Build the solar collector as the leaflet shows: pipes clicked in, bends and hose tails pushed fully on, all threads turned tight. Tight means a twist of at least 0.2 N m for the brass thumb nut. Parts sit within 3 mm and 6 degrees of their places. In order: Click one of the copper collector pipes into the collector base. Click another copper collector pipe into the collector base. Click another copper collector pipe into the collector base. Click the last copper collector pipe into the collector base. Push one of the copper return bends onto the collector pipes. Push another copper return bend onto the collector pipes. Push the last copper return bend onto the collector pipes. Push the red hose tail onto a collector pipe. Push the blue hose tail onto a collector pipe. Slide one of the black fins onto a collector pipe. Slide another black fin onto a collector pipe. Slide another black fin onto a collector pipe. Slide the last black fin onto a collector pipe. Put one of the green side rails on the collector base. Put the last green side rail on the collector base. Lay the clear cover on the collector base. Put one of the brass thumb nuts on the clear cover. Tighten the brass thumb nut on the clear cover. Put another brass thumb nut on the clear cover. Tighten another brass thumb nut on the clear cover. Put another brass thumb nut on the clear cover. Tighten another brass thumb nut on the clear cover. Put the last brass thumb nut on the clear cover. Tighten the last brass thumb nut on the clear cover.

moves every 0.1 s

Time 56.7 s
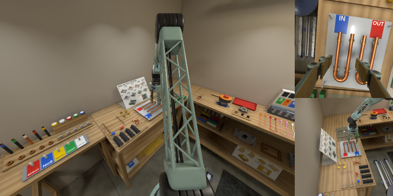C532 R520663476501600502429499571080e525495391

R455499457
R454500457
R454501458
R454501458
R454500458
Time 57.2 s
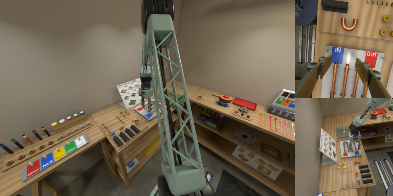C532 R496663453501600502429499571080e511486380

R455501457497499502500
R457502459
R461505463
R468510471
R477514480
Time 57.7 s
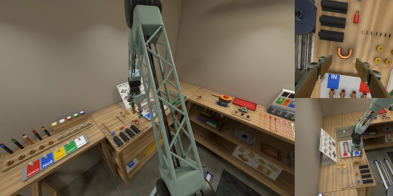C532 R476665433501600501429500570080e497482371

R488515490
R496513497499500501500
R501508500
hold
hold
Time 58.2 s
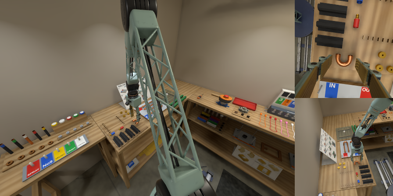C532 R473670430500600500429500570080e494484373

R500500500
R500502500
R500508500500499500500
R500515501
R500521501500499500500
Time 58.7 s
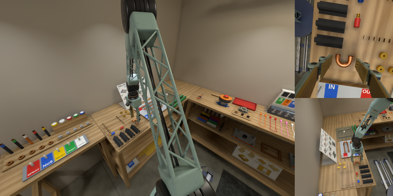C532 R473673430500600500428500570080e494486375

R500521500500499500500
R500517500
R500511500500499500460
R500506500500499500460
R499503500500500501460
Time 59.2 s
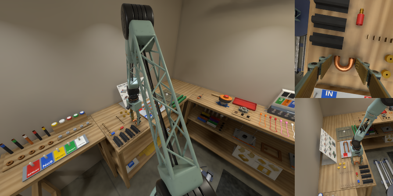C532 R473681430500600499427501568075e492492380

R500500500501500501460
R500500500501500500490
R500500500500500500490
R500500500500500500490
hold
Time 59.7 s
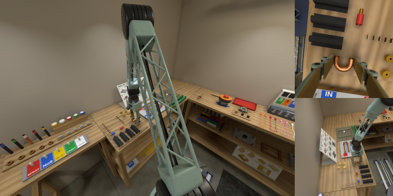C532 R473681430500600500427500568068e492492380

hold
hold
hold
R500491500
R500481500500503500500
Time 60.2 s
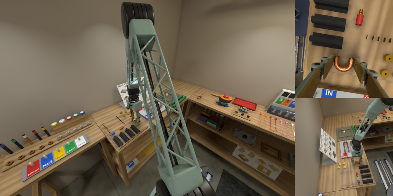C532 R473679430500600500427500569068e493491379

R500474500500512500500
R501474502499522500500
R503477504499529500500
R504482507499532500500
R505486510500533500500
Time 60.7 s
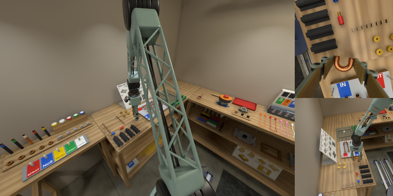C532 R474667432499600500467500594068e496483373

R506489512500534499500
R508491513500534500500
R509493514500533500500
R509494515500534500500
R508496515500534499500
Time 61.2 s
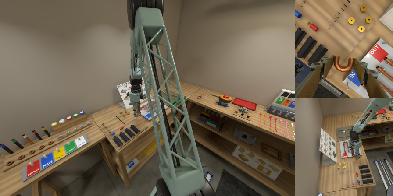C532 R478663440499600499530501596068e500483373

R509498516501533499500
R510498516501533500500
R510499516501534500500
R509499516500534500500
R509500515500533499500
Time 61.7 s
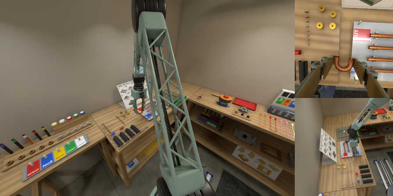C532 R483662448500600499580501560068e503485377

R509500516501533499500
R509501515501534500500
R509501516501534500500
R509501516501534500500
R509501516500534500500
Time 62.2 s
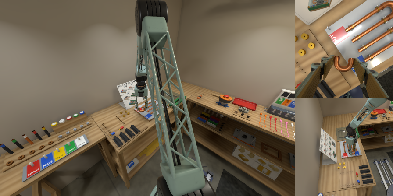C532 R488663457500600500600500500068e506488381

R509501516501533500500
R509502515501533500500
R508503514501532500500
R508505513500530500500
R506507510500525500500
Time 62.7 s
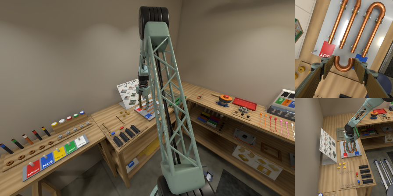C532 R492664465499600500583500444068e509492386

R504508507501520500500
R502509503501514500500
R500508500501508500500
hold
R500501499500501499500
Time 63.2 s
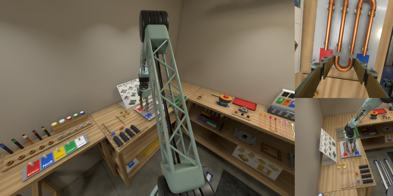C532 R493668466500600501572501430068e509495389

hold
hold
R500503500500501500500
R501507501
R501511501
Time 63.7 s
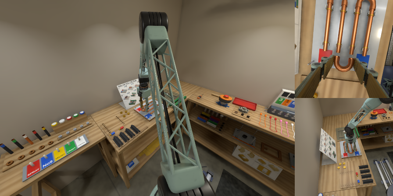C532 R493670466500600500571500429068e509496390

R501513501500500501500
R501514501
R501514501
R501511501500500500500
R502508502
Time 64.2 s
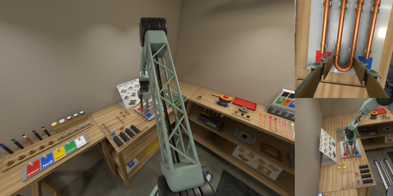C532 R493677466499600500571500429068e509500393

R503505503
R505502504
R506501505
R506501506
R505501505
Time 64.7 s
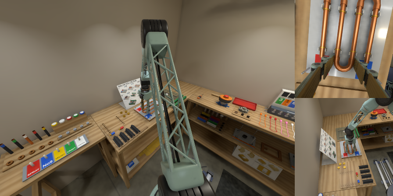C532 R496678469499600500571500429068e510502395

R505501504
R504501503
R502501502500500500512
hold
hold
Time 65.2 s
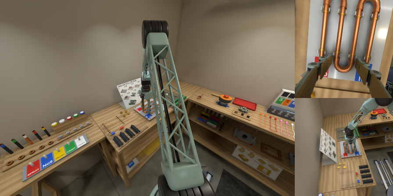C532 R497678470499600500571500429080e511502396

hold
hold
hold
R500490500
R498480498500500500460
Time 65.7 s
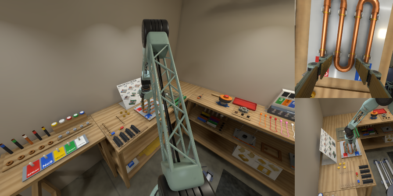C532 R497675470499600500571500429080e511501395

R491469490500500500460
R481467480500500500460
R470474467500500499460
R461487458499500499464
R455497453
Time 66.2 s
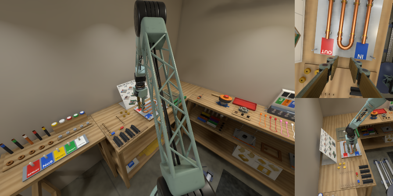C532 R483663454500600501571501429032e505489382

R455499452
R456500452
R456501452
R456501452
R455501452
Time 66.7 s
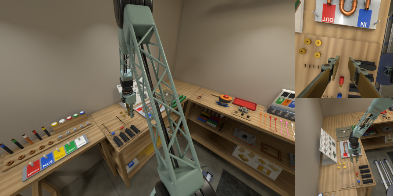C532 R460663429501600502571500429031e490482368

R457502454498499502500
R460504457
R468509465
R476515474498500501500
R487517487
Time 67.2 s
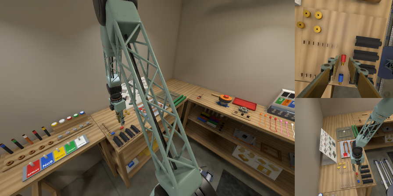C532 R443667410501600501571500430031e477480359

R496515495
R500509500
hold
hold
hold
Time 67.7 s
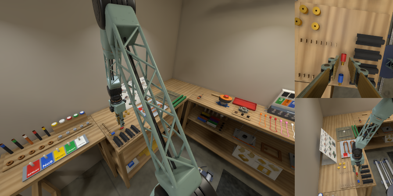C532 R443670410500600500571500430031e475483361

R499508501
R498516501
R499522501
R500521500
R500517500
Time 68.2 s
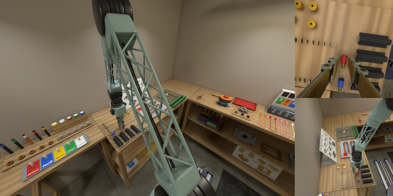C532 R443679410500600500571500430031e472488366

R499512500500500500468
R500505500
R500502500
hold
hold
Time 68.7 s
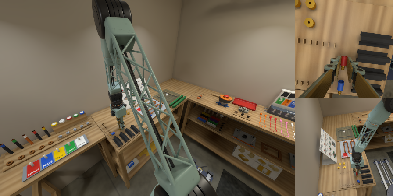C532 R443682410500600500571500430019e471490368

hold
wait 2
R500491500
R500480501
R503465505
R508458514
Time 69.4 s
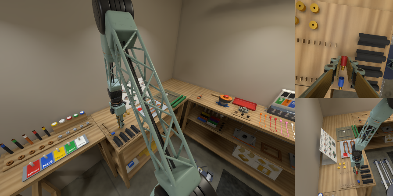C532 R443674411500600500571500430018e474485363

R517464530
R525477546
R530490555
R532497557
R532501558
